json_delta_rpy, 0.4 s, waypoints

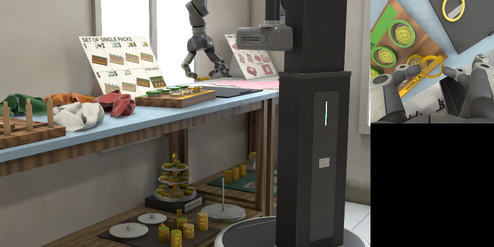R 389 171 97, -1 -9 -100, -19 -98 10, 49, tips 0 -39 159, 30 106 171, 0 34 161, -30 100 173. Base. Camera -1518 1248 277, 87 -45 -17, -46 -89 -1

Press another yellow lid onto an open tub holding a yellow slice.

{"arm": {"position": {"x": -39.6, "y": 81.9, "z": -2.0}, "rotation": {"roll": 1.3, "pitch": 0.0, "yaw": 0.8}, "grip": 0.23, "thumb": {"thumb_x": 0.0, "thumb_y": 4.7, "thumb_z": -2.0}, "index": {"index_x": 0.0, "index_y": 4.6, "index_z": -3.4}, "middle": {"middle_x": 0.0, "middle_y": -6.5, "middle_z": -2.2}, "ring": {"ring_x": 0.0, "ring_y": 0.1, "ring_z": -0.1}}, "base": {"forward": -0.1, "left": 0.1, "turn_left": 0.0}}
